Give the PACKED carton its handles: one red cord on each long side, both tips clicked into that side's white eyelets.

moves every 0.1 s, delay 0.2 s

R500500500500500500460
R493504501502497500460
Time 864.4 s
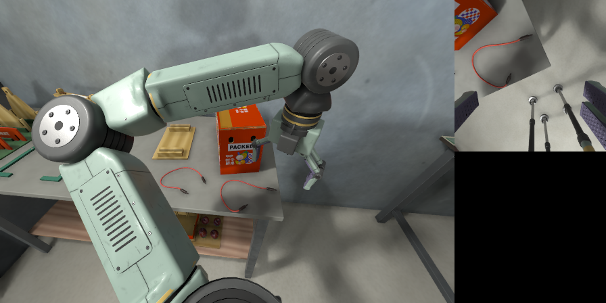C541 R532579323498600508585505447120e446541306

R481509503504493499460
R469514505506489497460
R461519507507486497460
R457521509507485497460
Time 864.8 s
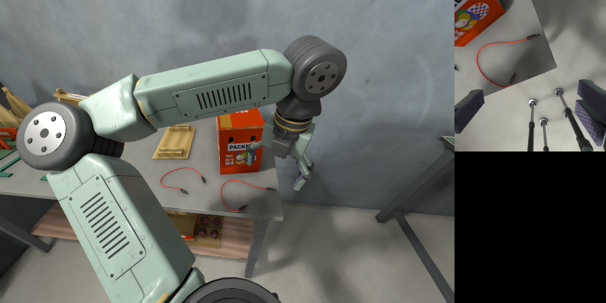C541 R527581324499599512588507454106e443542304

R457521512507484497460
R458521515506484497460
R458521518505484497464
R459520521503486497500e480526473
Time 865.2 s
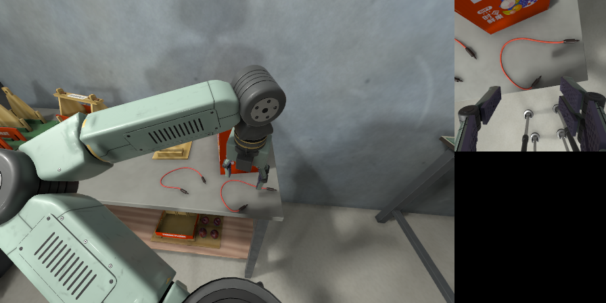C541 R509590329500598522597506475069e427551289

R459520522501486497500e484526477
R460520523499487497500
R461519525498487497500
R463518528496485497500
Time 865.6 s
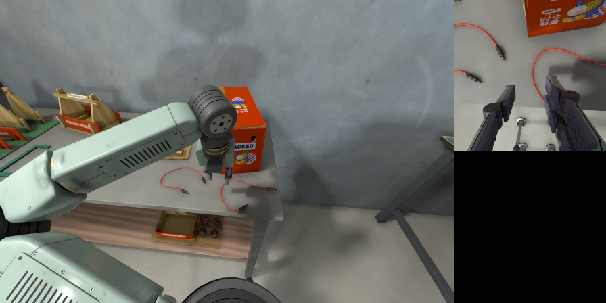C541 R491599337500597525600501497038e418562277

R467517532493483496500
R477515533490481497500
R490513533488479498500
R499510527488481499500
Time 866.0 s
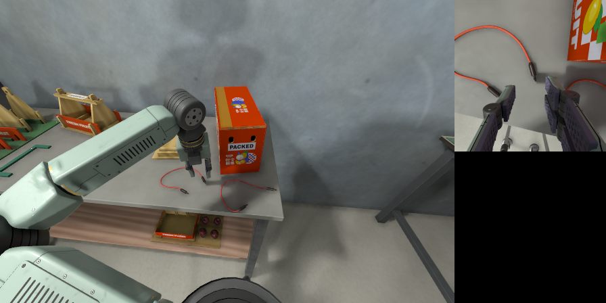C541 R476607350501599516598496520038e416568274

R503508517491487500500
R504504507495493501500e508490513
Re504491504
R501499501500499500500
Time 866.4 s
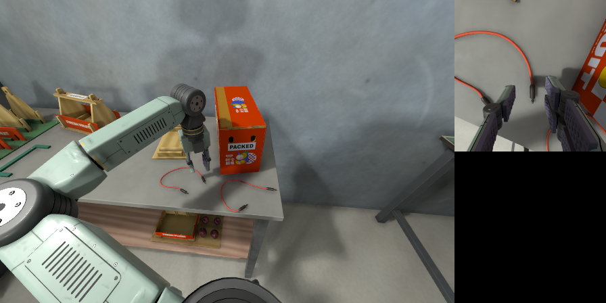C541 R475611359500600501591499542038e421566287

hold
R500500500500500500486
R501505499
R502512498
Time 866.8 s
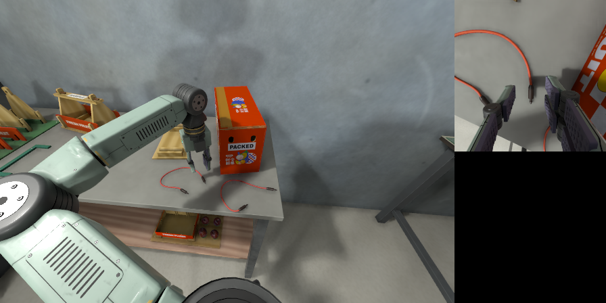C541 R475611359500600500590500544038e422564288

R502517498
R502517498
R501516498
R501515499
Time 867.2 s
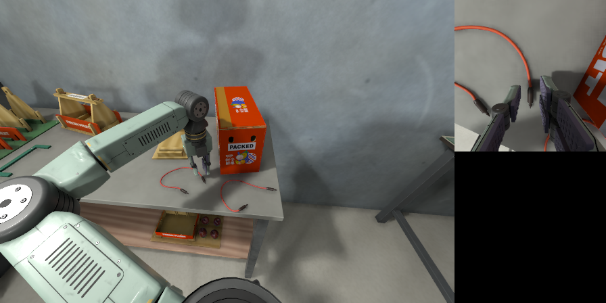C541 R476616359500600500590500544024e422566288

R500510500
R500506500
R500503500
R500501500500500500476
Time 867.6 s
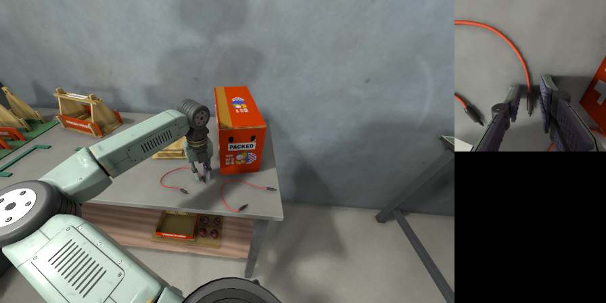C541 R476621358500600500590500544024e421569287

R500502500
hold
hold
hold
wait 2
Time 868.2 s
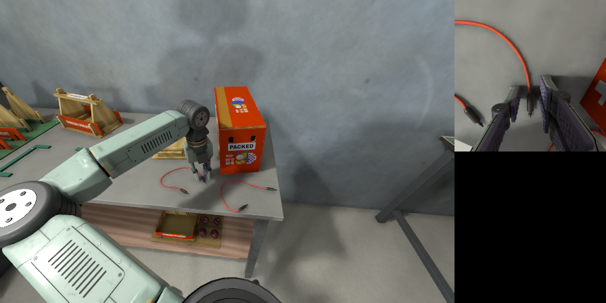C541 R476622358500600500590500544023e421569287

hold
hold
hold
hold
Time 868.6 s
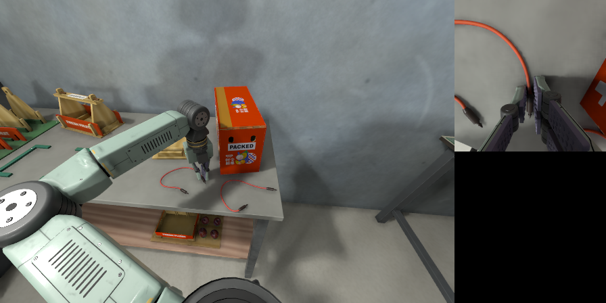C541 R476622358500600500590500544008e421569287

hold
R499491500502499500500
R497481502505496500500
R491478509511488499500
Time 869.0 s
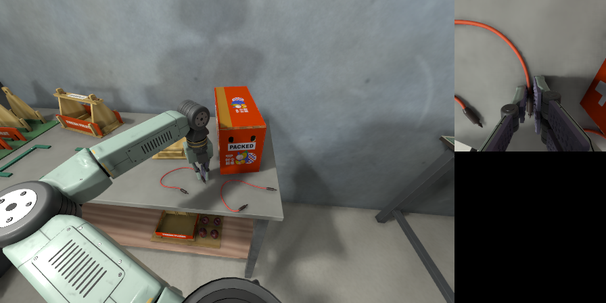C541 R476622358500600500590500544008e421569287

R485480518516481499500
R483480528518476498500
R487478535517475498500
R492476541515476497500
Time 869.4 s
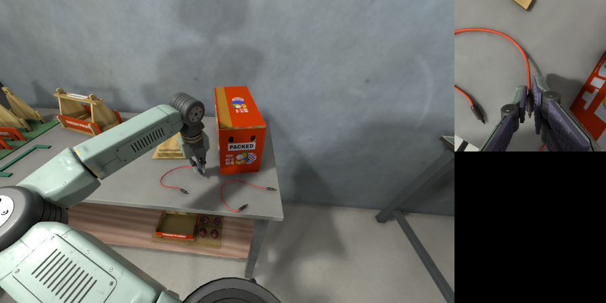C541 R473614362499599515581492557008e419566282

R497475542512479496500
R498475542510480495500
R497475542509480494500
R495475541508481493500e513496522
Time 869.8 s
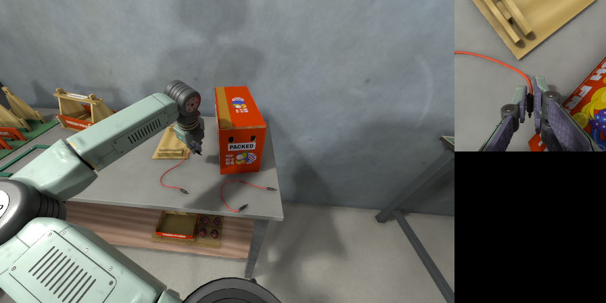C541 R469604378495594534557475578008e421562284

R495476541507481492500
R495476541507481491500
R496476541506482491500
R498478539506483491500
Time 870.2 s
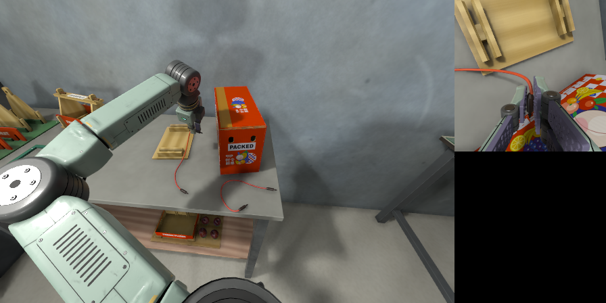C541 R467594396494590542530461587008e427560294

R501481534505484491500
R503486525504488493500
R505490516503491494500
R504496508502495497500
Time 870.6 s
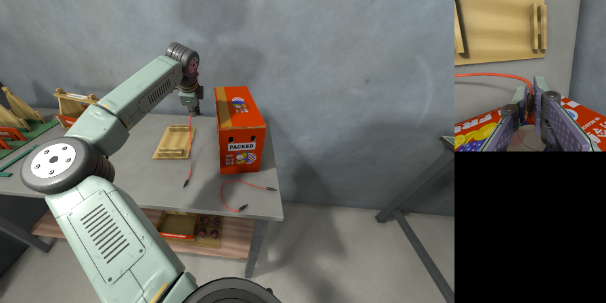C541 R466584412494588548501452588008e435557303

hold
hold
R500500500
hold
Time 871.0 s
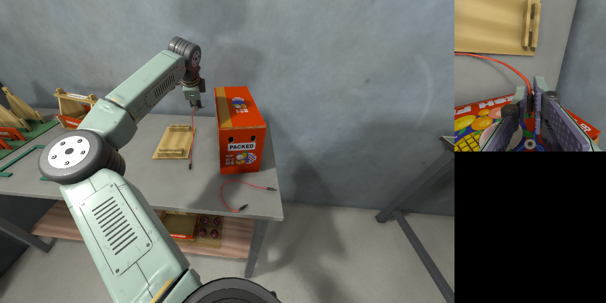C541 R467582416495587550491450586008e438557306

hold
hold
hold
R511499501
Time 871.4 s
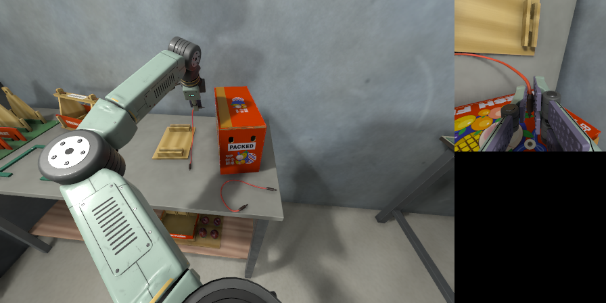C541 R467582416495587550491450586008e438557306

R521499502
R522499502
R517500502
R512500501
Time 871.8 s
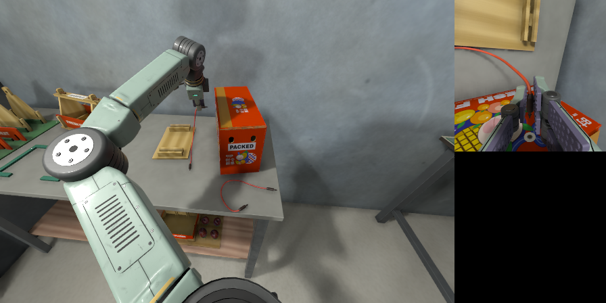C541 R472582417495587550491450586008e439556308

R509500501
R509500501
R509500501
R509500500
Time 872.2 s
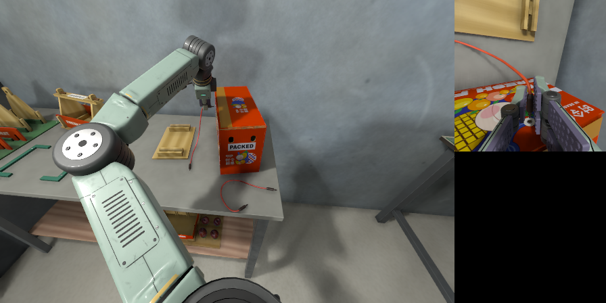C541 R477581417495587550491450586008e442555310

R510500501
R511500501
R512500501
R512500501
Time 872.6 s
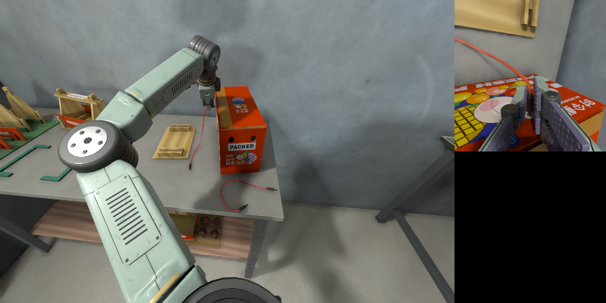C541 R481581418494587550491450586008e443555311

hold
hold
hold
hold
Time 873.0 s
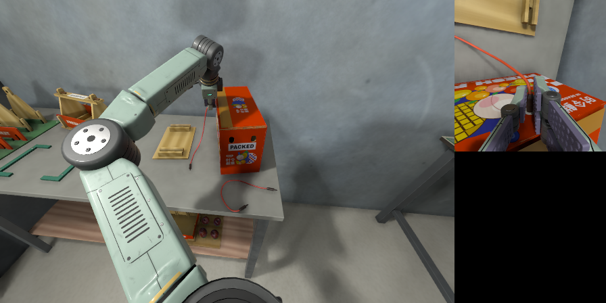C541 R482581418493587549491450586008e444554312

R505500501
R502500501
R500500500
R500500500
R500500500
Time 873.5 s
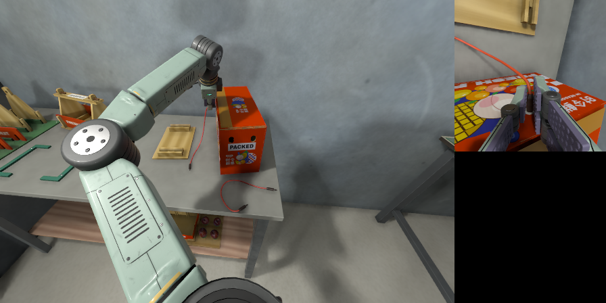C541 R482581418494587549491450586008e444554312

hold
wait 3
R499500500
hold
hold
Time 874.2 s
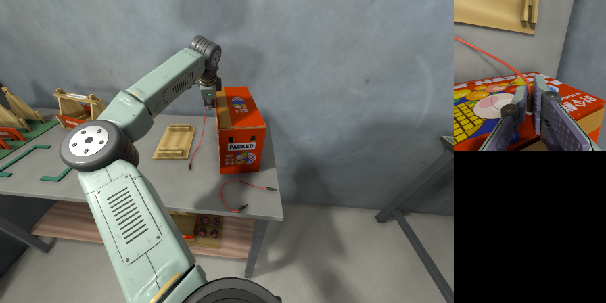C541 R481582418495587550491450586008e443555311

R498500500500500500517
hold
hold
hold
hold
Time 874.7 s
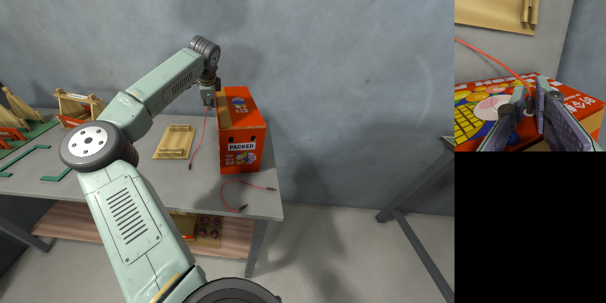C541 R481582418495587550491450586017e443555311

hold
R498494495500501501513
R492484488500502501500
R485483476498509505500
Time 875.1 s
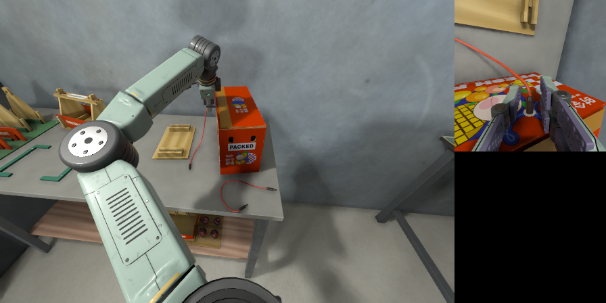C541 R481581418495587550491450586025e443555311

R480495464495521512500
R479512458492530517500
R480528458491534519500
R484537462489536518500
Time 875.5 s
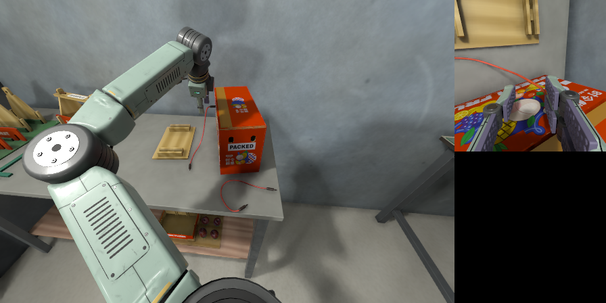C541 R474577406494588547516454587038e437552304

R485544463486538516500
R486544466483539513500
R485544466480542510500e489522493
R487536470480540507500
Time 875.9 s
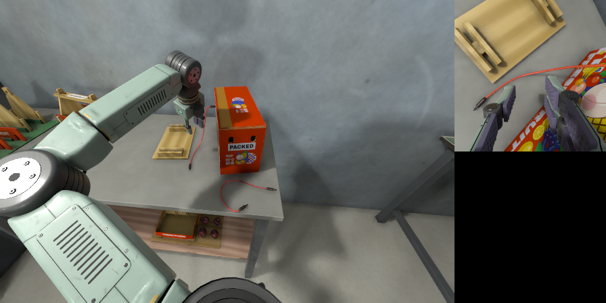C541 R467593389494594535568478570038e427557293

R490529476480536503500
R494521484483528501500
R497515491487519499500
R499509495492511499500
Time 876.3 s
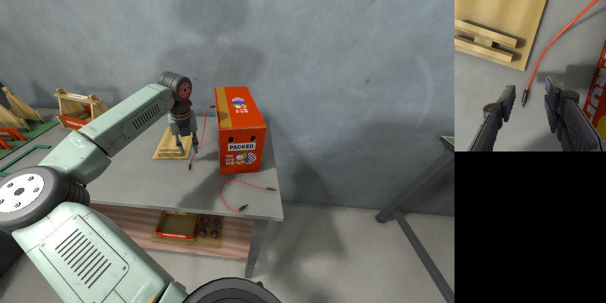C541 R462608378499600509597499526038e424564292

hold
R500501500
hold
hold
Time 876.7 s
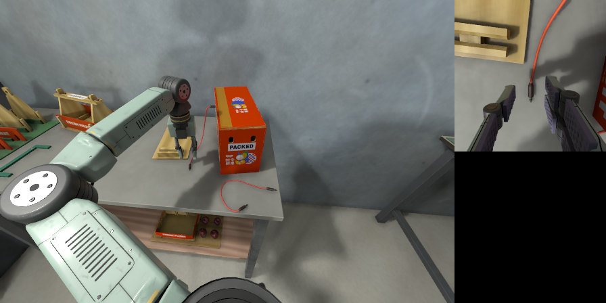C541 R462611376500600500599500512038e426566295

hold
hold
R501500500
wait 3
R500508499500500500487
R500515498
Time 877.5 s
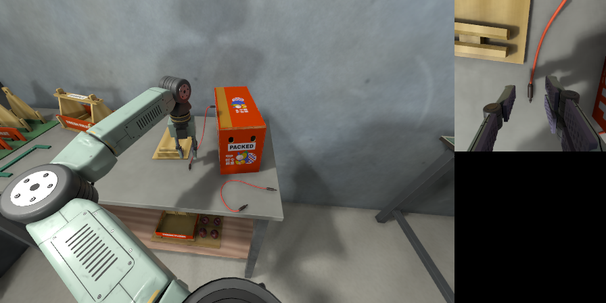C541 R462611376500600500599500512038e426566295

R500519498
R501518498500499500500
R501516499
R500513499
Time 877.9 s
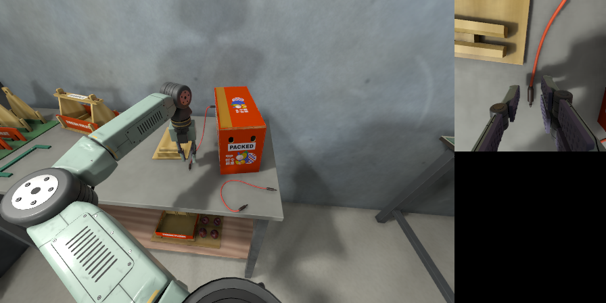C541 R462616375500600500599500512025e425569294

R500509499
R500505500
hold
hold
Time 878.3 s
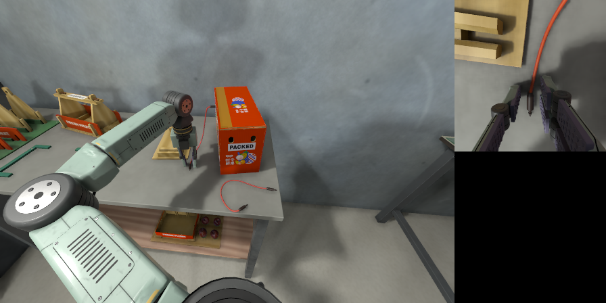C541 R462622375500600500599500513025e424572294

R500502500500500500475
hold
hold
hold
hold
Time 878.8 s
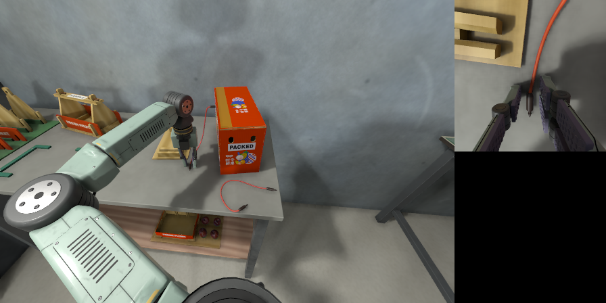C541 R462622375500600500599500513021e424572294

R500501501
hold
hold
R500501500
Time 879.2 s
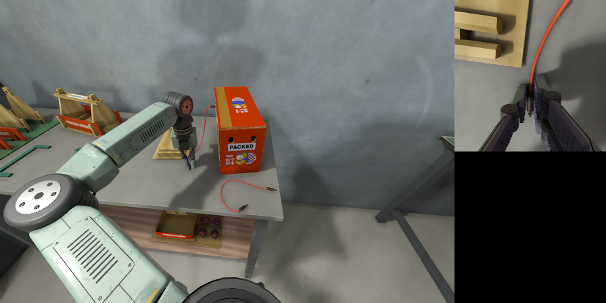C541 R462622375500600500599500513008e424572294

hold
hold
R501490499502495500500
R503479499505487500500
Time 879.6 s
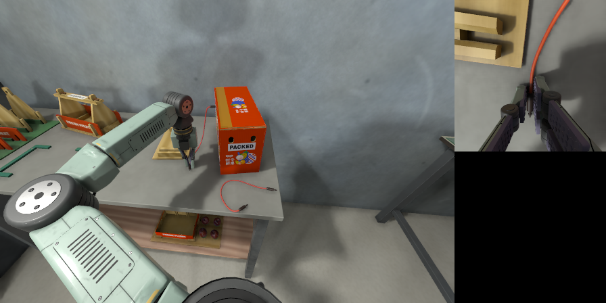C541 R462622375500600500599500513008e424572294

R506474500511473500500
R508476502516460498500
R509470509519454495500e494488484
R508461516519453492500e499486492
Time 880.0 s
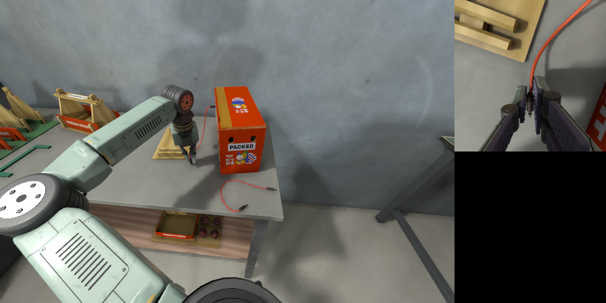C541 R464614375498599511592497540008e423568291

R509454520516454489500e504483500
R511452520514456486500
R511455518511460485500
R509461515509465485500
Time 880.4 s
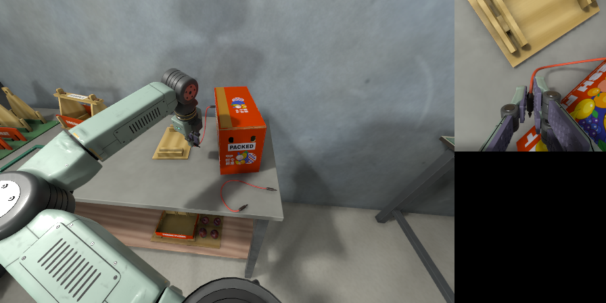C541 R468597382495594534546472584008e422562287

R509472511506473487500
R509482508505481490500
R506493504503490495500
hold
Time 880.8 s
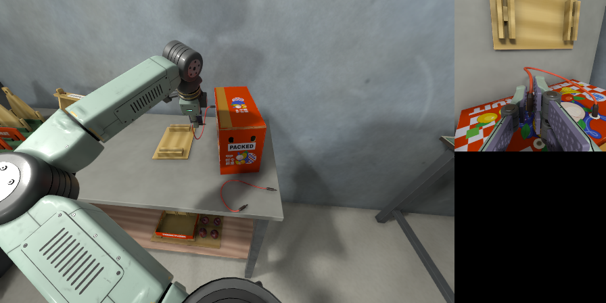C541 R472582387496590542497458590008e426555290

R501500500500500500500
R500500500
hold
hold
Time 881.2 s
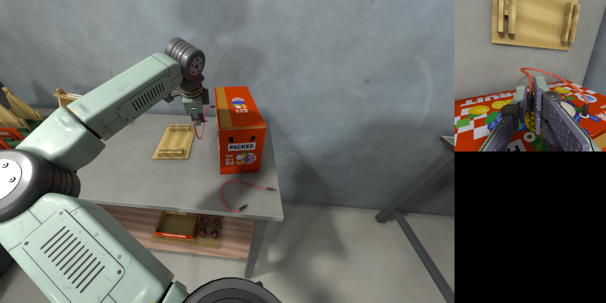C541 R473581388496590544491456589008e427554290

hold
R506500501
R512500501
R515500501
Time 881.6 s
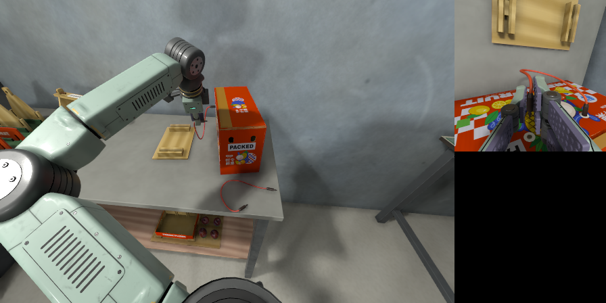C541 R473581388496590544491456589008e427554290

R514500501
R512500502
R510501501
R509501501
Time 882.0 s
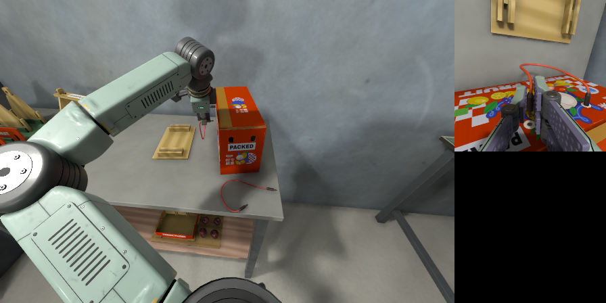C541 R479581388496590544491456589008e429552293

R509500501
R509500501
R510500501
R510500501
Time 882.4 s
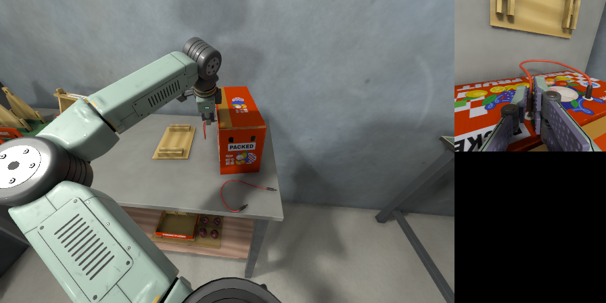C541 R483582389495590544491456589008e430552295

R511500502
R510500502
R508500501
R507500501
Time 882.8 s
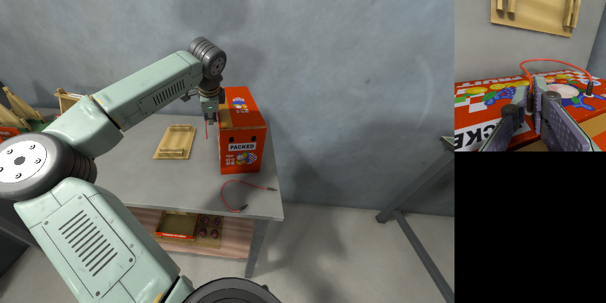C541 R485582389494590543491456590008e432551296

hold
R507500501
R504500501
R502500501
R500500501
R499500500
hold
